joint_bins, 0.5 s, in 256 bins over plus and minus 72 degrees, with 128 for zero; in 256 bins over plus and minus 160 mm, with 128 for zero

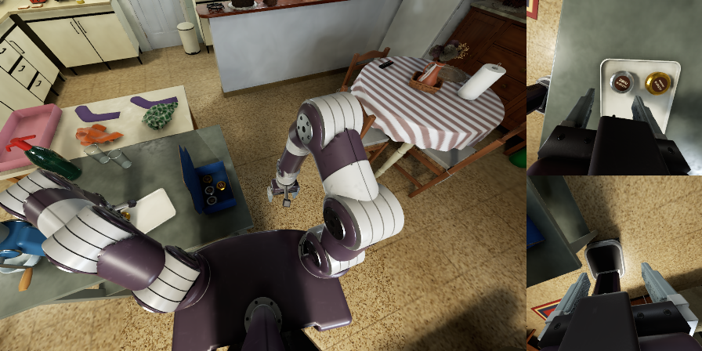R joints -9 8 44 116 0 12 9, 318 -146 169, 0 0 -100, 0 -100 0, 94. L joints 50 45 32 75 -20 24 78, 323 554 87, -6 15 -99, 94 34 -1, 69. Torso joints 799. Base. Camera 10 -9 860, 52 -9 -85, -17 -99 0

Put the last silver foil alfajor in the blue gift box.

128 128 128 128 128 128 128 255 129 133 126 123 129 130 126 187 128 128 128 128
